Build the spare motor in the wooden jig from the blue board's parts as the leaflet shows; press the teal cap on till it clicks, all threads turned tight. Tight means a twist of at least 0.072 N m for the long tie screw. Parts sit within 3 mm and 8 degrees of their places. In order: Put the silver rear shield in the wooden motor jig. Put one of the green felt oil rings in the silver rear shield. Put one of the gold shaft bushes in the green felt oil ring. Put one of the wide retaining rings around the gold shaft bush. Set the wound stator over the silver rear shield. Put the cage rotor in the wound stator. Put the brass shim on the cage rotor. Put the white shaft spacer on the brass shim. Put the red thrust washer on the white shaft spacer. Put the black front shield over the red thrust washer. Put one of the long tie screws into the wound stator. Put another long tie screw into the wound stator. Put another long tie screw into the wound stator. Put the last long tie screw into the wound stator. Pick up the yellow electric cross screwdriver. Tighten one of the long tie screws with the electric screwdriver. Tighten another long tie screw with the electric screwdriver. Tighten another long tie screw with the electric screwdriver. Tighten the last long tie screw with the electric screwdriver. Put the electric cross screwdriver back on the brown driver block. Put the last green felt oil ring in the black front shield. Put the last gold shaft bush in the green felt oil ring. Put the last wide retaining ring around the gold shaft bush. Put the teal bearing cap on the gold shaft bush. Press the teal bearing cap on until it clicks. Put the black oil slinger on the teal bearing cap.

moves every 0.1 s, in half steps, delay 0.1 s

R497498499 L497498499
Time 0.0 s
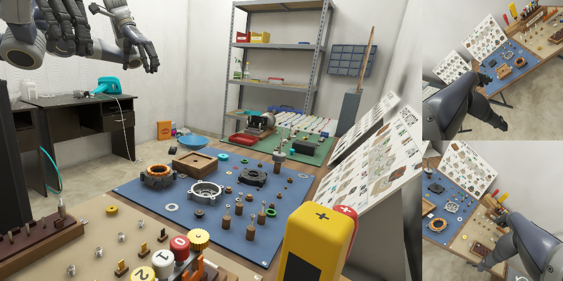C519 R430498367500600500585500448096t515488623i521606624m504606625r487607622l472604602e370499420 L432510462500600500415500552096t515512623i521394624m504394625r487393622l472396602e401500542

R497492499 L497492499
R496480498e502482499 L497478499e501480497
R496464498e500464500 L496462498e500464500
R494452499e500454500 L494452499e500456500
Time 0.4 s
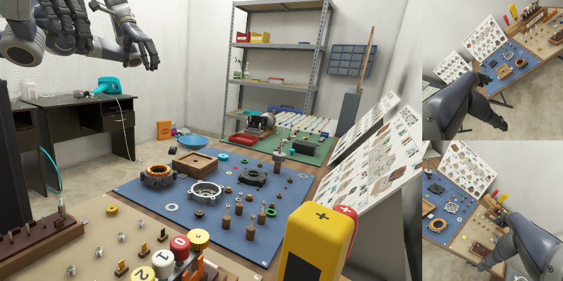C519 R431495367499600500585500448096t515488623i521606624m504606625r487607622l472604602e370497420 L433507463500600500415500552096t515512623i521394624m504394625r487393622l472396602e402499542

R496452501e502454499 L494452499e502456499
R497458499e501460497 L497458499e502462499
R497472499e500470500 L497472499e498472501
R497488499 L497488499
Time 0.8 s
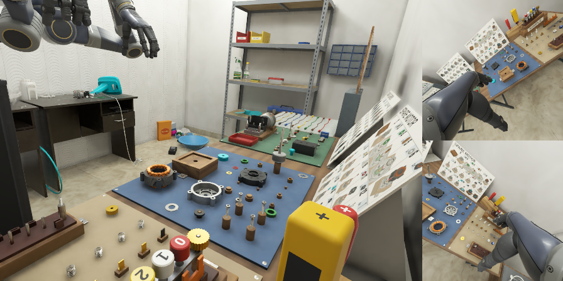C519 R430486367499600500585500448096t515488623i521606624m504606625r487607622l472604602e370488420 L432497463500600500415500552096t515512623i521394624m504394625r487393622l472396602e402489542

R497498499
hold
hold
hold
R484506499500494500500 L494504492500506500500
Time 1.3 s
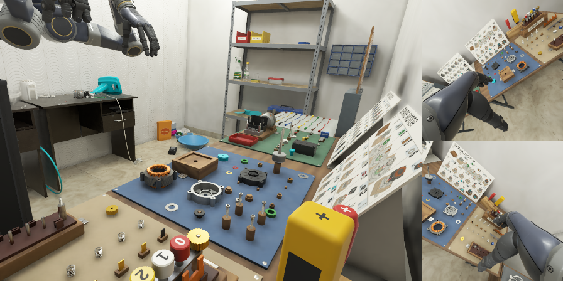C519 R430485367499600500585500448096t515488623i521606624m504606625r487607622l472604602e370486420 L432497463500600500415500552096t515512623i521394624m504394625r487393622l472396602e401487542

R472516498500488500500 L489512484500512500500
R459528497500482500500 L485520474500518500500
R449538497502476499500 L482526466500524500500
R437548497502470499500 L477532460499530498500
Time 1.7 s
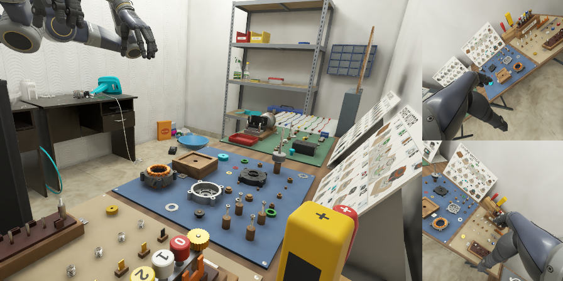C519 R426489366500600499589500455096t515488623i521606624m504606625r487607622l472604602e369489421 L431500459500600500419500559096t515512623i521394624m504394625r487393622l472396602e403490541

R429552496500466500500e488534511 L475536454499536498500
R425554494500464500500e488510521 L475538454500538500500
R423554495500462500500e489486530 L474540452500536500500
R423556495501462502500e493466529 L474540452500536500500
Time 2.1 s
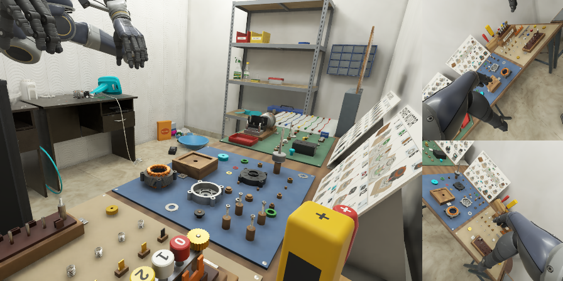C519 R412500365501600500598499478096t515488623i521606624m504606625r487607622l472604602e367496425 L427508450500600500437500578096t515512623i521394624m504394625r488393622l472396602e405497537

R423556495499462503500e498456521 L474540452499538498500
R425556494498464501500e501450509 L475540454499538498500
R426554495500464500500e507448495 L475538454500536500500
R426554495500464500500e510444486 L475536454500534500500
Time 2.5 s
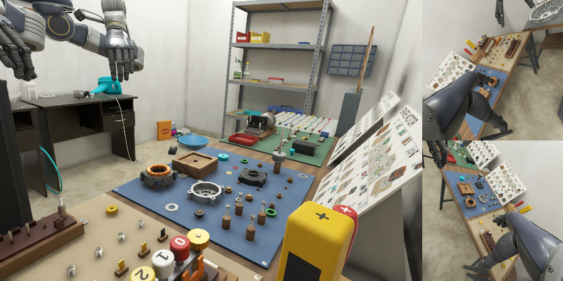C519 R395513364501600500600499506096t515488623i521606624m504606625r487607622l472604602e366487429 L422517440500600500461500592096t515512623i521394624m504394625r487393622l472396602e407504531

R431552495498464501500e512446479 L475536454500534500500
R441542495498470501500e512456472 L478532462499530498500
R452532497500476500500e512474472 L482524471499524498500
R464522498500484500500e509484474 L488516479500516500500
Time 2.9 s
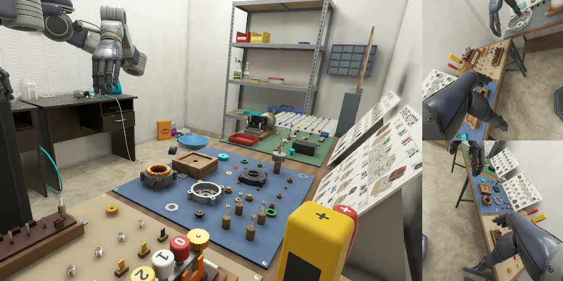C519 R381524364501600500595499531096t515488623i521606624m504606625r487607622l472604602e368476425 L417525430500600500486500599096t515512623i521394624m504394625r487393622l472396602e411508525

R477514499501490502500e506484484 L491510487500510500500
R487508499501494502500 L494504495
hold
L497498499
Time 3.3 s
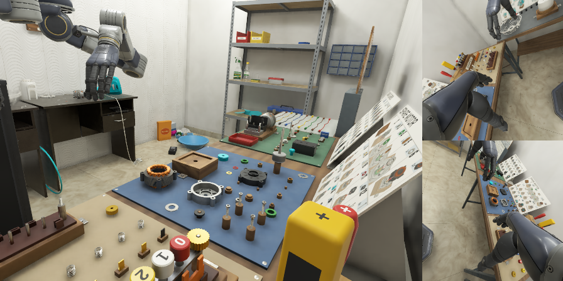C519 R376528364500600501592499539096t515488623i521606624m504606625r487607622l472604602e369473421 L416528427500600500494500600096t515512623i521394624m504394625r488393622l472396602e412510523

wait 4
R496498498 L494498499
hold
hold
hold
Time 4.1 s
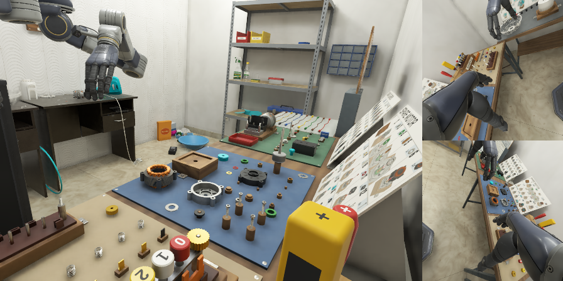C519 R376527363500600501592500539096t515488623i521606624m504606625r487607622l472604602e370473421 L415528427500600500494500600096t515512623i521394624m504394625r487393622l472396602e412510522

L497498499
R498498497497502499500
R501498494
R506498491498504501500e502518503
R513496486497508502500e501528502
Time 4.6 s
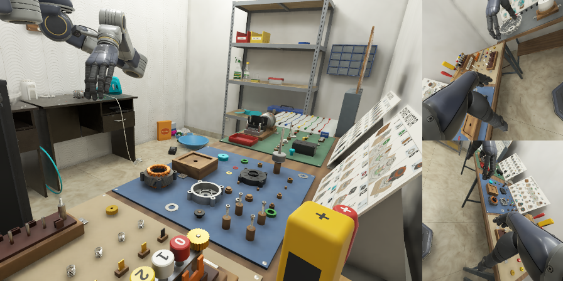C519 R377527363500600499592500538096t515488623i521606624m504606625r487607622l472604602e369473422 L415527427500600500494500600096t515512623i521394624m504394625r487393622l472396602e412510522

R516494484496510501500e500528500
R520492484496510501500e500530500
R526490482494510502500e499536506
R532488483493512500500e497542502
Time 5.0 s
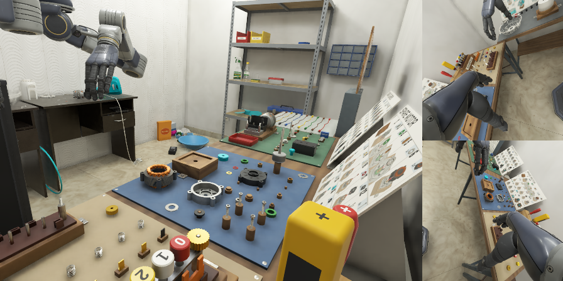C519 R381526359498600496595503531096t515488623i521606624m504606625r487607622l472604602e370479422 L415528427500600500494500600096t515512623i521394624m504394625r487393622l472396602e411510523

R537488487493512500500e495548503
R541488493494514499500e492552503
R548488499494514499500e490560502
R552490505494512499500e487562502
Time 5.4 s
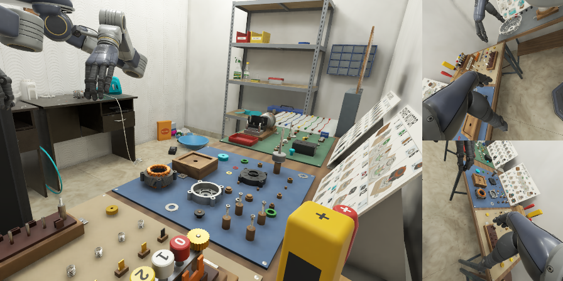C519 R390523357497600492598505522096t515488623i521606624m504606625r487607622l472604602e368490423 L415527427500600500494500600096t515512623i521394624m504394625r487393622l472396602e412510522

R556494517496510498500e482568498
R559498529499508498500e478574496
R562504540499508498500e474574494
R563506549501508497500e471576486
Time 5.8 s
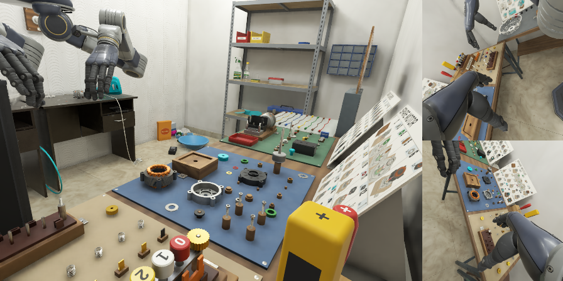C519 R404522361496599489599505514096t515488623i521606624m504606625r487607622l472604602e365504423 L415527427500600500494500600096t515512623i521394624m504394625r487393622l472396602e412510522

R559506554501504494500e468576476
R547504550500500493500e469572466
R534498545498496490500e473564458
R521486534497492485500e478554447
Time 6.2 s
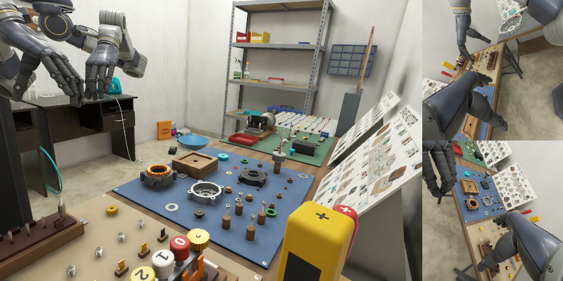C519 R416524373499599488599502513096t515488623i521606624m504606625r487607622l472604602e358520418 L415527427500600500494500600096t515512623i521394624m504394625r487393622l472396602e412510522

R509472520493488483500e484544438
R497456507488484479500e488534430
R487446495483480475500e489526425
R478442486483484475500e490520415
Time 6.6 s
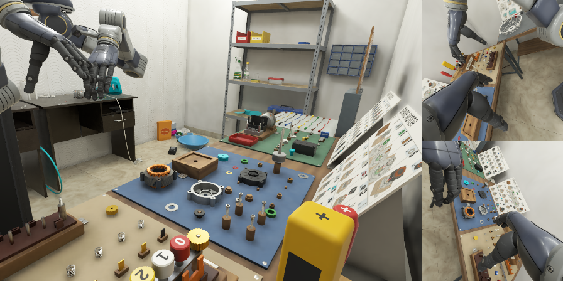C519 R419517376514597482597490523096t515488623i521606624m504606625r487607622l472604602e354530406 L415527427500600500494500600096t515512623i521394624m504394625r487393622l472396602e412510522

R472442473487494477500e489514410
R467444462492502479500e486508410
R463450457495506479500e481504413
R458458461497508482500e475504415
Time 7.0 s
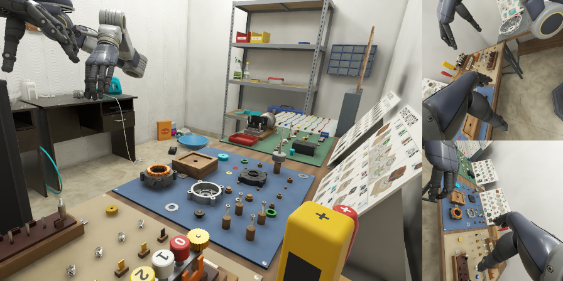C519 R413504370531591473593477528096t515488623i521606624m504606625r487607622l472604602e351533387 L415527427500600500494500600096t515512623i521394624m504394625r487393622l472396602e411510523

R455468470500508486500e469502417
R455478478499506488500e462502421 L497498499
R457488484497502492500e459500426
R463496492496496498500e455496429
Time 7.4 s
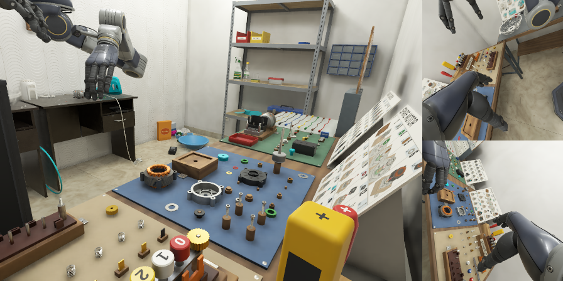C519 R405498364539587470592468524096t515488623i521606624m504606625r487607622l472604602e345534369 L415527427500600500494500600096t515512623i521394624m504394625r487393622l472396602e412510523

R471506496497492502500e453492433
R477514499497488507500e450488435
R481522501499484513500e449484438
R482530498500484514500e446484443
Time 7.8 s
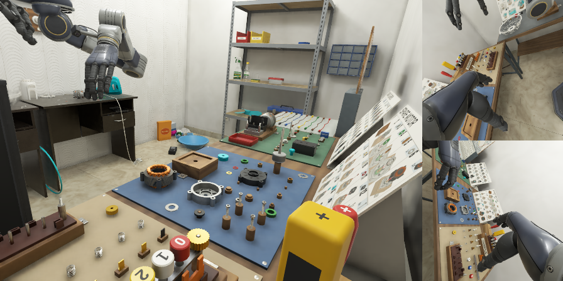C519 R399500363538587470591471531096t515488623i521606624m504606625r487607622l472604602e334533354 L415527427500600500494500600096t515512623i521394624m504394625r487393622l472396602e412510522

R479536498504488517500e443486449
R473540497507490517500e442484455
R469540497508490519500e441484461
R468542496511492519500e443484467
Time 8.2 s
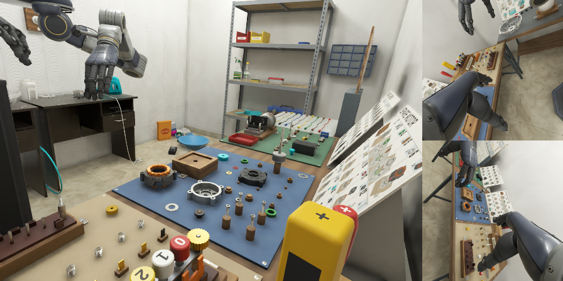C519 R394509363529593476590482539096t515488623i521606624m504606625r487607622l472604602e322529343 L415527427500600500494500600096t515512623i521394624m504394625r487393622l472396602e412510522

R466540497513494518500e443486471
R464538498513496518500e447486476
R466536500513498518500e450486481
R467534498513500515500e454488486
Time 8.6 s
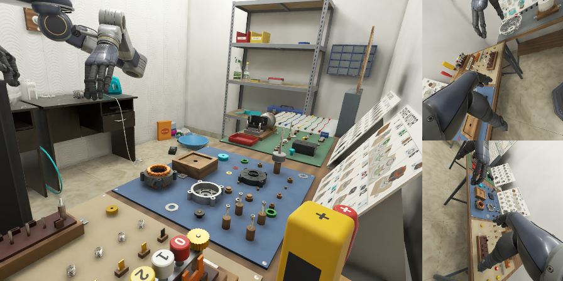C519 R387518363516598485591491541096t515488623i521606624m504606625r487607622l472604602e310526336 L415527427500600500494500600096t515512623i521394624m504394625r487393622l472396602e412510522

R467528498513500515500e458490488
R470524499512500514500e462490490
R474522501511502512500e468490493
R477518502510502510500e472494495
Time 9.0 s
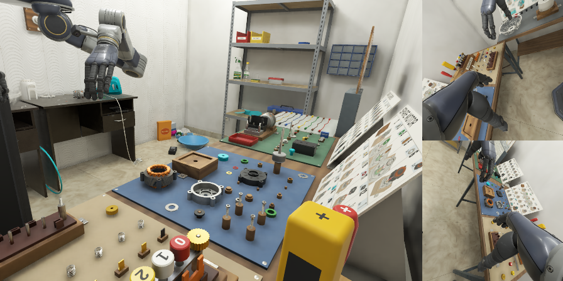C519 R380524363506600495591497541096t515488623i521606624m504606625r487607622l472604602e300524334 L415527427500600500494500600096t515512623i521394624m504394625r487393622l472396602e412510522

R481512501507502507500e478494496
R486510500506502505500e483496497
R490506502505500504500e489498498
R493502500
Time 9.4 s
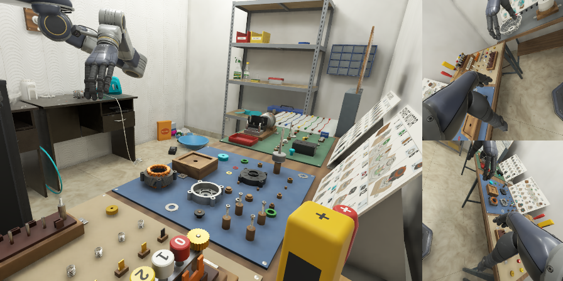C519 R376527363500600500592500539096t515488623i521606624m504606625r487607622l472604602e295523333 L415527427500600500494500600096t515512623i521394624m504394625r487393622l472396602e412510522

hold
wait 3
R499498503
hold
R499498503
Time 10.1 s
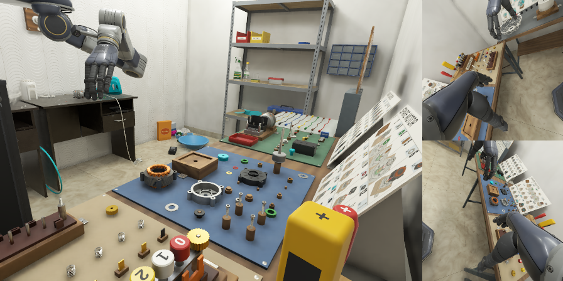C519 R376527363500600501592500539096t515488623i521606624m504606625r487607622l472604602e294523333 L415527427500600500494500600096t515512623i521394624m504394625r488393622l472396602e412510522

hold
hold
hold
B503503500
B508508500
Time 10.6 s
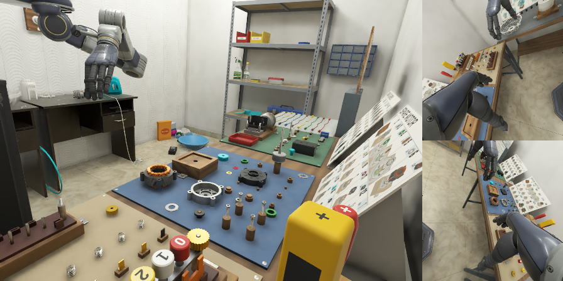C519 R376527363500600501592500539096t515488623i521606624m504606625r487607622l472604602e294522333 L415527427500600500494500600096t515512623i521394624m504394625r487393622l472396602e412510522

B515515500
B522522500
B529528501
B534533501
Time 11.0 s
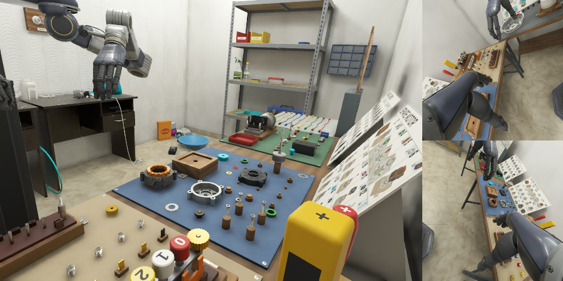C519 R383527365500600501592499539096t515488623i521606624m504606625r487607622l472604602e303522335 L422527428501600500494500600096t515512623i521394624m504394625r488393622l472396602e420510524

B539538501
B543542500
B545545500
B547547501
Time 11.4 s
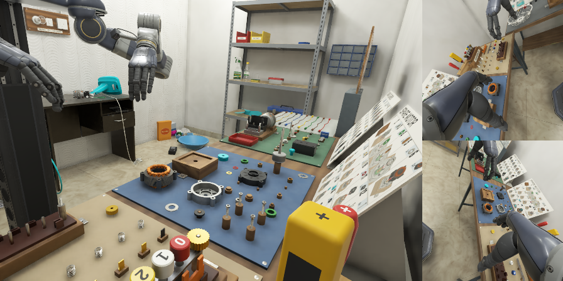C519 R407527370500600501592500540096t515488623i521606624m504606625r487607622l472604602e326522340 L446527434501600500494500600096t515512623i521394624m504394625r487393622l472396602e442510530

B549548501
B549548501
R498500501 B548547501
B546545501
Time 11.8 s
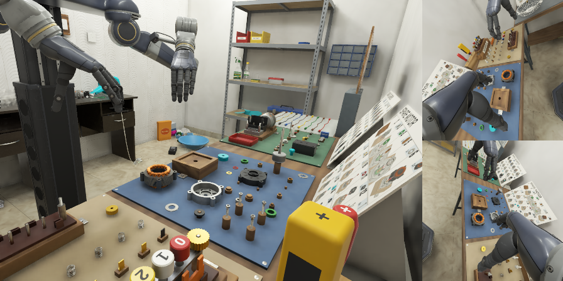C519 R436527377500600501592500540096t515488623i521606624m504606625r487607622l472604602e354522346 L475527441500600500494500600096t515512623i521394624m504394625r487393622l472396602e471510537

B543542500
B539538500
B534534501
B528528501
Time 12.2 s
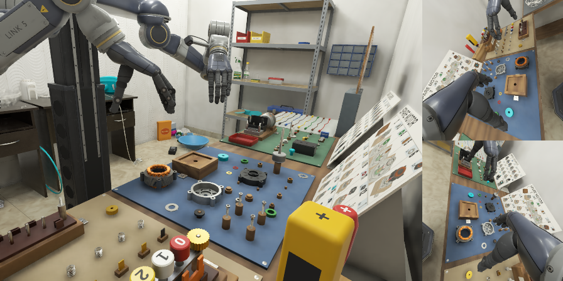C519 R462527384500600501592500540096t515488623i521606624m504606625r487607622l472604602e380523352 L501528448500600500494500600096t515512623i521394624m504394625r487393622l472396602e497510543

B522522500
B516516500
B510509500
hold
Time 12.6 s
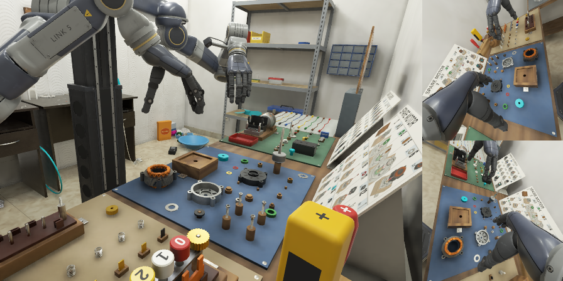C519 R476527387500600501592500540096t515488623i521606624m504606625r487607622l472604602e394523356 L515528451500600500493500600096t515512623i521394624m504394625r487393622l472396602e510510547

hold
hold
hold
hold
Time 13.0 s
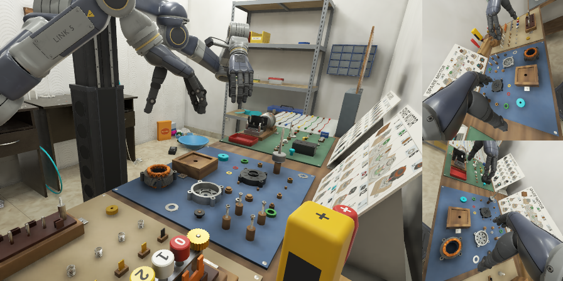C519 R477527387500600501592500540096t515488623i521606624m504606625r487607622l472604602e396523356 L515527451501600500493500600096t515512623i521394624m504394625r488393622l472396602e512510547

hold
hold
Ri501500500m501500500r500484501l500495502
Ri502500500r500456492l502471507
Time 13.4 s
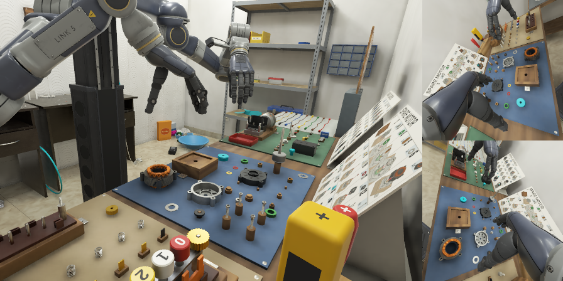C519 R477527387500600501592500540096t515488623i521606624m504606625r487607622l472604602e396522356 L516527451500600500493500600096t515512623i521394624m504394625r487393622l472396602e512510546

Ri502500500m502500500r502439465l506443491
Rr503455448l507443463
Rl504470455
Rl500494469
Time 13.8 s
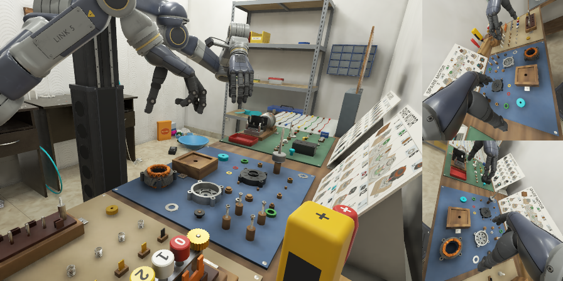C519 R477527387500600501592500540096t515488623i523606624m506606625r489542587l478544592e396522356 L516527451500600500493500600096t515512623i521394624m504394625r488393622l472396602e512510546

Rl500500491
Rt500502501i500496501m500498500r500501496l501501496
R506502501500496500500t500505501i500494501m500495500 L498508501
R516508499500490500500t500504501m500495500l500501498 L499522498
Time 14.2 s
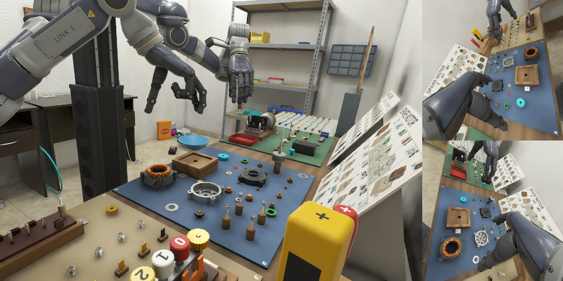C519 R477527387500600501592500540096t515488623i523604625m506606625r490540569l479538562e396523356 L516527451500600500493500600096t515512623i521394624m504394625r487393622l472396602e512510546

R528524498500482500500t500503501i501499500m501500500r500500499 L501538497
R535540495500476500500t500507501i500497500m500498500r500500499l500500499 L502550496
R541558493499470498500t500502500i500499500 L501554497500502500500
R545570495499466498500t500503500i500498500 L499550498
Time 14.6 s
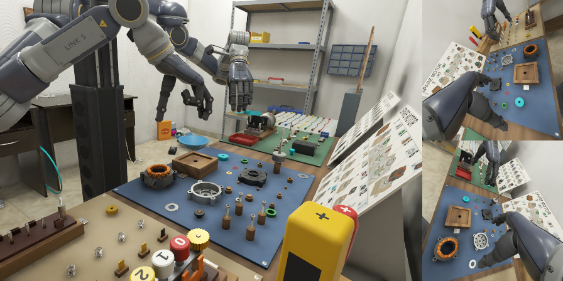C519 R483533386499600501586500551091t515494625i524599625m507602625r490540566l479539560e400523356 L516535450500600500493500600096t515512623i521394624m504394625r487393622l472396602e509515547

R543578495499464498500t500498499i500502500m500499500 L499536498
R540580494499462498500m500499500l500500501 L497524499498500501500
R534582496499462498500i500501500e533504506 L498512501
R528580498499464498500e533500506 L498502501500500500500e502494503
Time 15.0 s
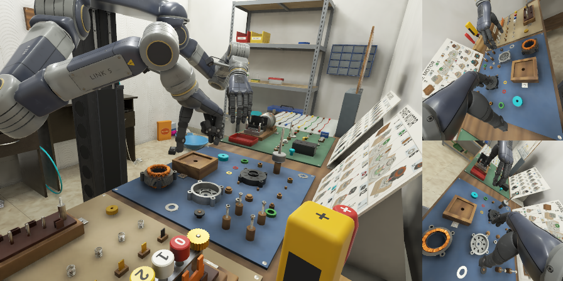C519 R493549385500600500569500573089t515495624i524599625m506600625r490540566l479539559e406526359 L516544450500600500494500600096t515512623i521394624m504394625r487393622l472396602e505520547

R520570498499470498500e529502507
R512560499499476498500
R504542499500482500500
R500526500500488500500
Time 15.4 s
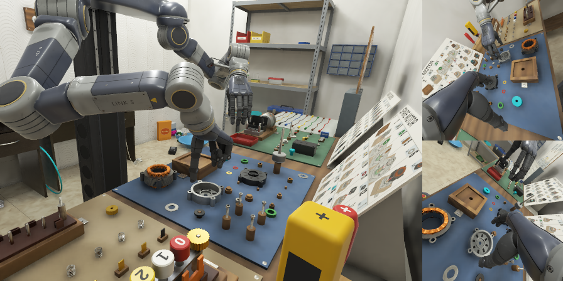C519 R498565384500600500550500587089t515495624i523599625m506600625r490540566l479539560e412527360 L517544450500600500494500600096t515512623i521394624m504394625r487393622l472396602e505519548

R498512501499494498500
R497504502
R497500499
hold
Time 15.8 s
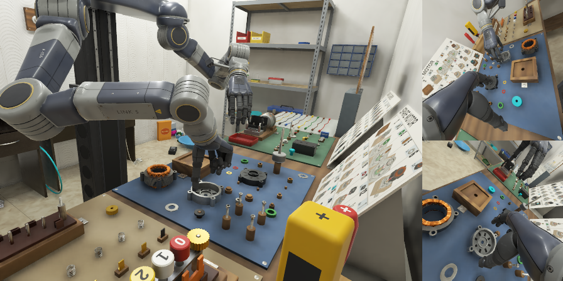C519 R498569384500600500545500589089t515495624i523599625m506600625r490540566l479539560e414528361 L516544450500600500494500600096t515512623i521394624m504394625r487393622l472396602e505519548

hold
hold
R498498501
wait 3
R498506501
R500516500
